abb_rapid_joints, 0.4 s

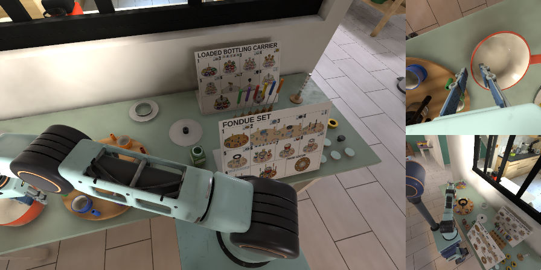R joints -63 74 8 42 -7 57 74, 311 656 60, 1 11 -99, 10 99 11, 36. Torso joints 405. Base. Camera -11 119 750, 55 -13 -83, -23 -97 0
MoveAbsJ [-63.1,74.5,8.4,42.4,-7.3,57.4,74.1], vmax, fine, tool0;
g_MoveTo 35.8;
Set_torso [405.4];
Set_base [0.0,0.0,0.0];

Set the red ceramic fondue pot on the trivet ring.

MoveAbsJ [-63.1,74.3,8.4,42.8,-7.3,57.2,74.1], vmax, fine, tool0;
g_MoveTo 0.0;
Set_base [0.0,0.1,0.0];
